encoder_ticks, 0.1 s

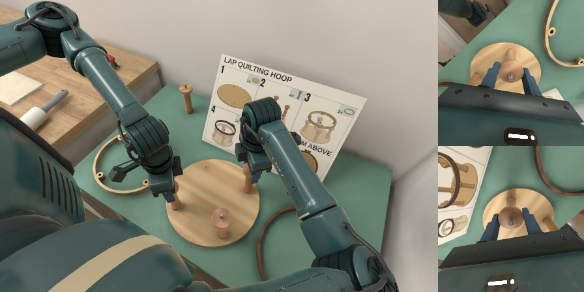R joints 47 39 -58 103 -121 99 100, 439 -186 125, 0 0 -100, -74 -67 0, 48. L joints 86 7 -111 113 -103 72 -119, 287 -29 126, 1 0 -100, 74 67 0, 47. Torso joints 505. Base. Camera 121 -280 658, 52 31 -80, 50 -86 -1
2588,2491,1392,3219,675,3171,3184,48,3027,2124,786,3332,877,2867,694,47,505,0,0,2048

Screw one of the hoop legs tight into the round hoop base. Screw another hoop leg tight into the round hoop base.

2567,2482,1421,3219,661,3185,3364,43,3041,2118,777,3332,888,2854,510,43,505,0,0,2048
